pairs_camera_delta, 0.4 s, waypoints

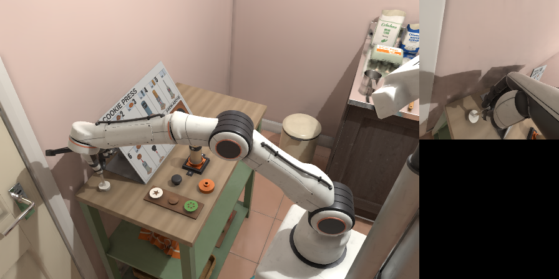R -385 96 1281, 0 73 68, -17 -67 72, 0, tips 21 54 176, 34 75 178, 9 73 178, -14 59 85, -30 57 78. Base. Camera 1057, 0 -73 -68

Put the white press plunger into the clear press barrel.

position x=+2 y=-7 z=-10 rotation rx=+0.1 ry=-0.3 rz=-0.5 grip=+1 thumb thumb_x=+0 thumb_y=+3 thumb_z=-1 index index_x=-1 index_y=-2 index_z=-1 middle middle_x=+0 middle_y=-2 middle_z=-1 ring ring_x=+0 ring_y=+0 ring_z=+0 little little_x=+1 little_y=-1 little_z=+0 | base forward=+1 left=+0 turn_left=+0.0
